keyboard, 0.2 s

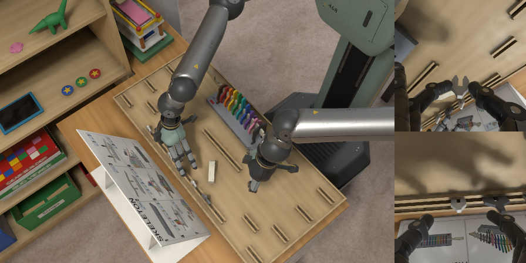R -152 1186 566, -13 98 -13, 62 -3 -78, 73, tips 0 -46 145, 23 102 129, 0 44 147, -23 101 131. L 105 1112 437, -17 98 6, -21 2 -98, 20, tips 0 20 144, 23 -83 143, 0 -18 146, -23 -84 143. Base. Camera 1258, -5 88 47, 100 5 0

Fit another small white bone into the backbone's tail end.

L> d29 r7 w24 e14 x15
